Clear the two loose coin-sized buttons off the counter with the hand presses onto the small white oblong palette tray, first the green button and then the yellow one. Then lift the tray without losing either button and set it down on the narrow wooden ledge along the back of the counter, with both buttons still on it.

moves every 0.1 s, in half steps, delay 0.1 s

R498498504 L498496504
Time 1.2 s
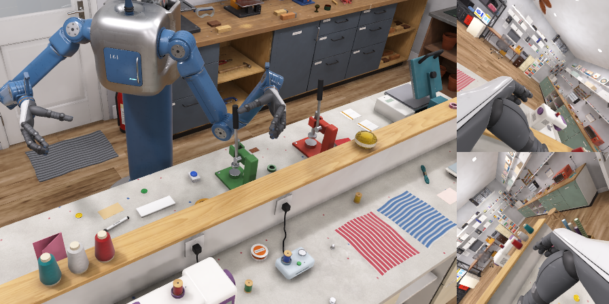C538 R352772614593526472467517407136t521485675i530648677m506649678r482650673l460647646e254811740 L546753629432518429427497568136t521515675i530352677m506351678r482350673l460353646e520837734

R498492504 L498492504
R497482503e500484497 L498482504e499484498
R497466503e502468499 L497466503e499468498
R498452504e502456496 L497450503e500454497
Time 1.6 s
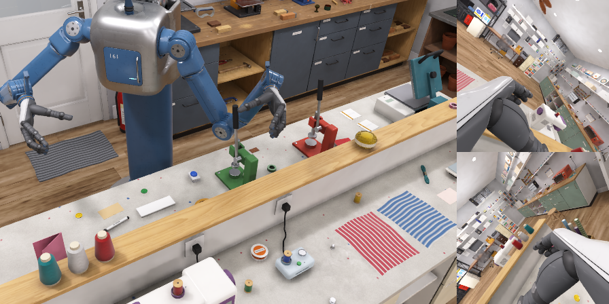C538 R352770614593526472467518407136t521485675i530648677m506649678r482650673l460647646e254810740 L546751629432518429427497568136t521515675i530352677m506351678r482350673l460353646e521836734

R498442504e501452492 L498442504e509450495
R498442504e499452490 L498442504e509450495
R498450501e501454494 L500450503e503454497
R500460503e502458499 L498458501e497458500
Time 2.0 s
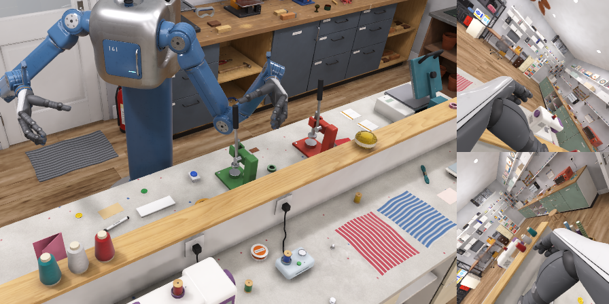C538 R352759614593526472467517407136t521485675i530648677m506649678r482650673l460647646e254800739 L546740629432518429427497568136t521515675i530352677m506351678r482350673l460353646e522827734

R497458503e502458499 L497456503e497458500
R498456504e502458499 L498454504e499458498
R497454503e502456499 L498454504e499456498
R498456504e502456499 L498456504e497456500
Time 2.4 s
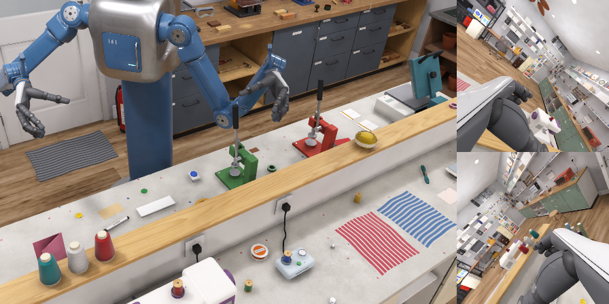C538 R352750614593526472467518407136t521484675i530648677m506649678r482650673l460647646e254791739 L546732629432518429427497568136t521515675i530352677m506351678r482350673l460353646e522818734

R498464504e503460503 L497462503e491460502
R498478504e504472505 L498476504e490474501
Le493490501
hold
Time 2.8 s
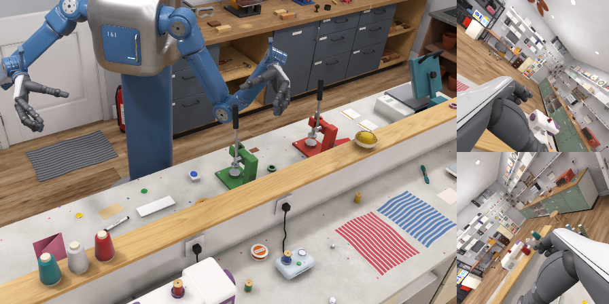C538 R352744614593526472467518407136t521484675i530648677m506649678r482650673l460647646e254783740 L546726629432518429427497568136t521515675i530352677m506351678r482350673l460353646e520810734

hold
hold
hold
Lm500501500
Li497500500m500521499r500512502l500502501
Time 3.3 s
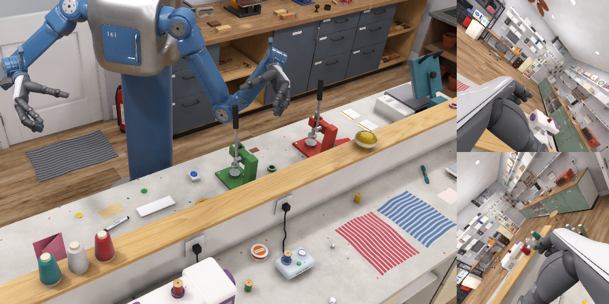C538 R352745614593526472467518407136t521484675i530648677m506649678r482650673l460647646e254783740 L546726629432518429427497568136t521515675i530352677m506351678r482350673l460353646e520810734

Li494500500m500558482r500553494l502528509
Li493500499m502575449r502587457l508572497
Lm503557434r504570429l510585458
Lm503524452r502530435l506553433
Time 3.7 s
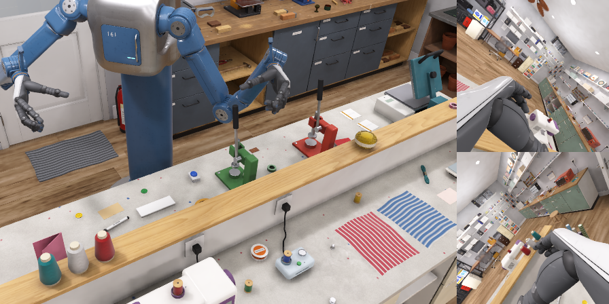C538 R352744614593526472467518407136t521484675i530648677m506649678r482650673l460647646e254783740 L546726629432518429427497568111t521516675i524352677m506414654r483413660l464392655e520810734

Li499500500r501504468l502515452
Lm500501494l500499479
Lr500500497l501499494
L494496502t500498501i500509502l501499496
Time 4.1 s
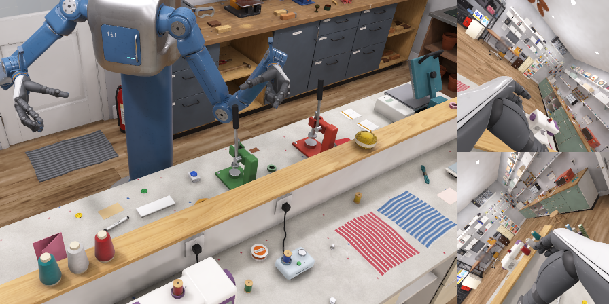C538 R352744614593526472467518407136t521484675i530648677m506649678r482650673l460647646e254783740 L546726629432518428427497568099t521516675i522352676m509438606r485443596l469446589e520810734

L485492497501504494500t500495501i500512502
L475490492501506486500t500492501i500513501
L463488487503510479500t500490501i500511500l500500499
L452492486502512475500t500489501i500510500
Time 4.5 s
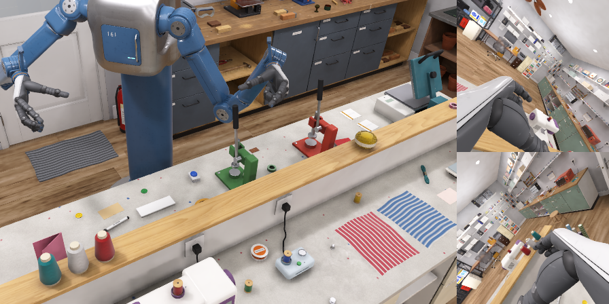C538 R352744614593526472467518407136t521484675i530648677m506649678r482650673l460647646e254783740 L544725628432521430428500570088t522512676i522365678m508438605r486443594l470445585e522809734

L442496486503516469500i500510500
L434502487503516466500i500510500
L429508489503518466500t500498498i500510500
L427518493502520465500t500494499i500510497
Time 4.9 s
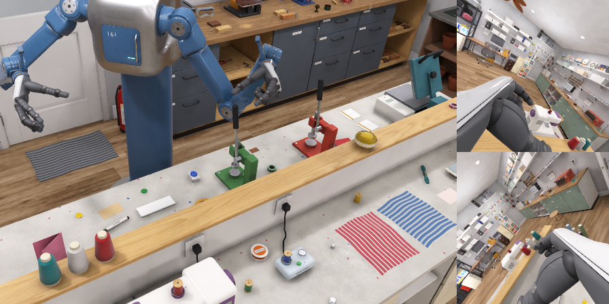C538 R352744614593526472467518407136t521484675i530648677m506649678r482650673l460647646e254783740 L533726625431537438437512577070t522500677i522378678m508438605r486443594l469445585e527806735

L426528499502520465500t500491500i500511491
L428534500502520465500t499490500i500510485
L426540505502522465500t499490500i501509483
L425546507499522464500t500490500i502508489
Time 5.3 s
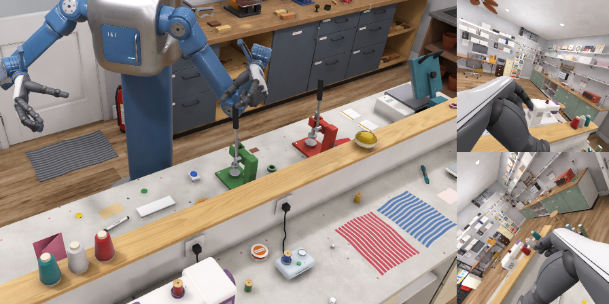C538 R352744614593526472467518407136t521484675i530648677m506649678r482650673l460647646e254783740 L518733624435555448453525585053t522491677i522394668m508438605r486443594l469445585e531804738

L426554512499522464500t500490496
L428558513500522466500t500490490e493508526
L426564515500524466500t501489482i500504500
L426568517499524467500t502490482
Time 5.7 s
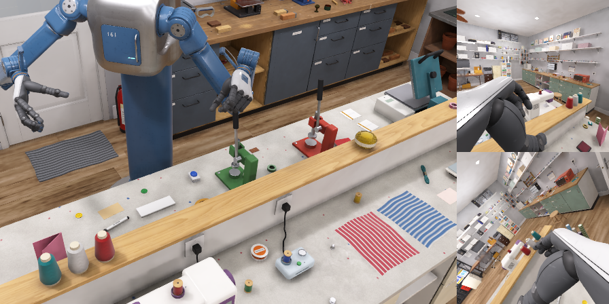C538 R352744614593526472467518407136t521484675i530648677m506649678r482650673l460647646e254783740 L504745626444571457474534590035t522477672i524402657m508438605r486443594l469445585e531804744

L426574520499524467500t502490489
L427576522497524468500t500499501i501503498r500500499
L427580522497526468500t500494502i502510496m500500497r500500496l501500497
L427582524498526470500t500502498i500500499m500500501r501500500l501500500
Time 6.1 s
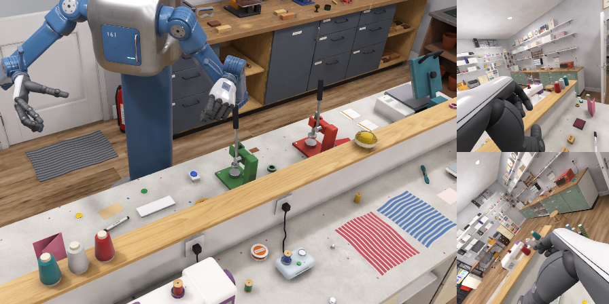C538 R352744614593526472467518407136t521484675i530648677m506649678r482650673l460647646e254783740 L490761630456583464498539592022t524465656i524405657m508439605r486443594l469445585e529805752

L428586526498526470500t500499496i499497501r500500501
L430588525497526471500t500501498e489504537
L433590522497528471500t501497499i500500501e491504533
L434592524497528471500t501497500i500500501
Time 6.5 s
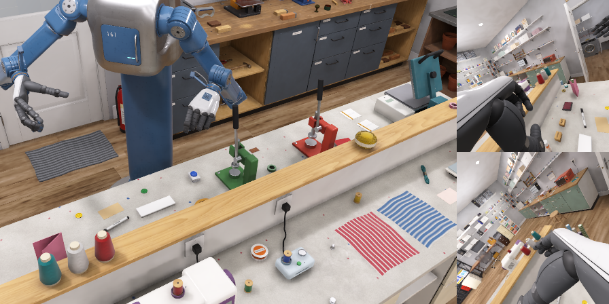C538 R352744614593526472467518407136t521484675i530648677m506649678r482650673l460647646e254783740 L476779635469590470523538590021t523464655i524406656m509439606r486443594l470445585e528806761

L434592527495528473500
L433592529497528474500
L436594530497528474500
L438594528495530475500e497498515
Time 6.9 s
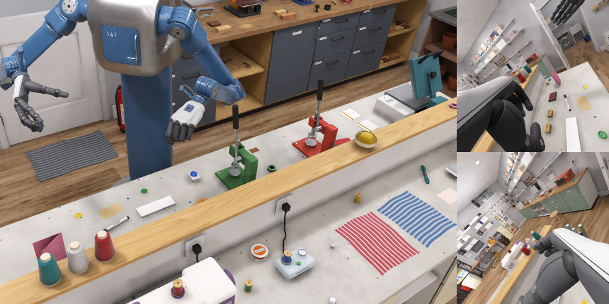C538 R352744614593526472467518407136t521484675i530648677m506649678r482650673l460647646e254783740 L463799640483594472548533582018t524462655i524406657m509439606r486443594l470445585e527805768

L439596527495530475500
L441598526496530477500
L441598526496532477500
L442600525495534478500e504500489
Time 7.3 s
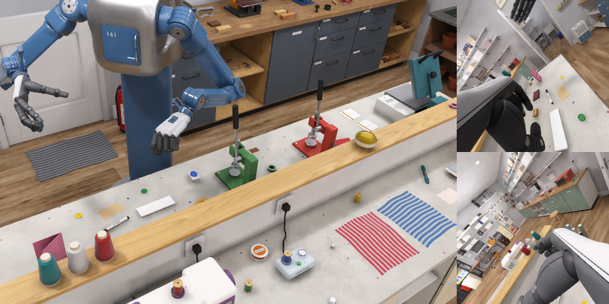C538 R351744614593526472467518407136t521484675i530648677m506649678r482650673l460647646e254783740 L451819645495596472569524569018t524461655i524405657m509439606r486443594l470445585e527804770

L445600522496534480500e502502483
L448598522497534481500e502502475
L454592517496532483500
L462586516497530484500
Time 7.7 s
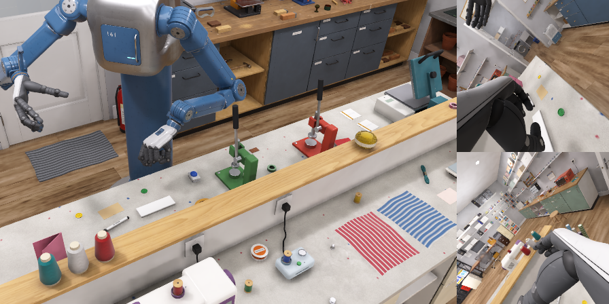C538 R351744614593526472467518407136t521484675i530648677m506649678r482650673l460647646e254783740 L440839649503595469586513550018t524461655i524405657m509439606r486443594l470445585e527805768

L468576511497528487500
L475566510498526488500
L481554508498522491500
L487544506499518493500e502502475
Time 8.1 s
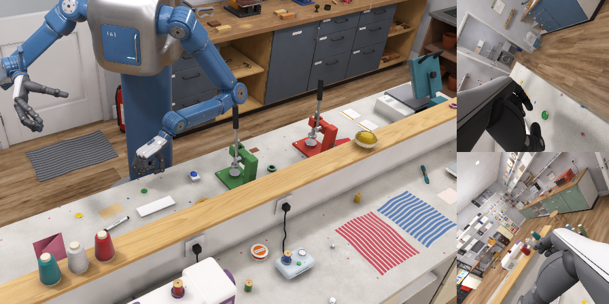C538 R351744614593526472467518407136t521484675i530648677m506649678r482650673l460647646e254783740 L433855652507594466595504531018t524461655i524405657m509439606r486443594l470445585e529805761

L491534502499514496500
L493526501499510498500
L497514503
hold
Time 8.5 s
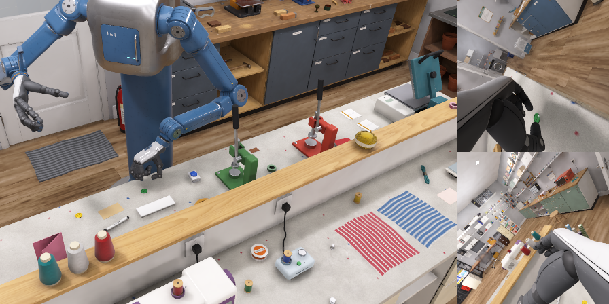C538 R351744614593526472467518407136t521484675i530648677m506649678r482650673l460647646e254783740 L431863652508593464598500521018t524461655i524405657m509439606r486443594l470445585e529805758

hold
L501496502500500500500
hold
hold
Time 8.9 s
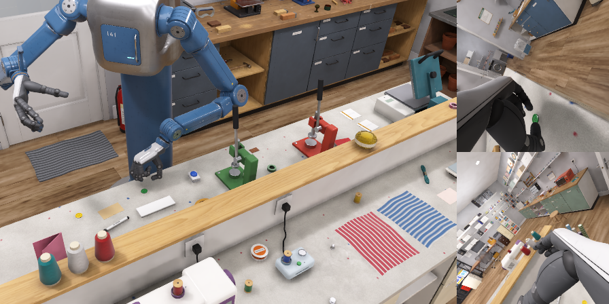C538 R351744614593526472467518407136t521484675i530648677m506649678r482650673l460647646e254783740 L430864653508593464598500520018t524461655i524405657m509439606r486443594l470445585e529805758

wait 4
L494504487
L489514471
L484522462
L486526465
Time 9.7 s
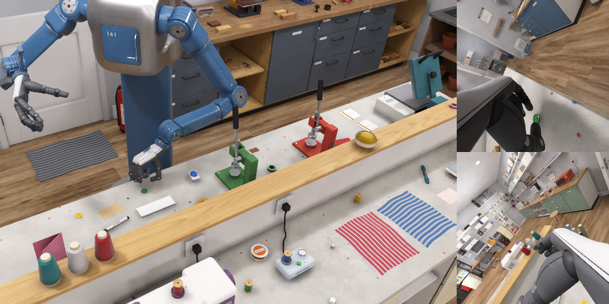C538 R351744614593526472467517407136t521484675i530648677m506649678r482650673l460647646e254783740 L429865650508593464598500521018t524461655i524405657m509439606r486443594l470445585e528806755

L490526475
L494524487
L497514497
hold
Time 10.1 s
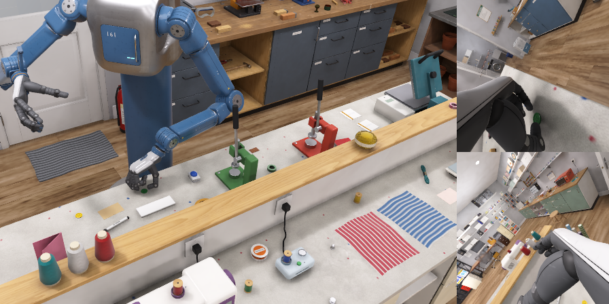C538 R351745614593526472467518407136t521484675i530648677m506649678r482650673l460647646e254783740 L427871644508593465598499521018t524461655i524405657m509439606r486443594l470445585e524809750

hold
hold
hold
L502502499500498500500
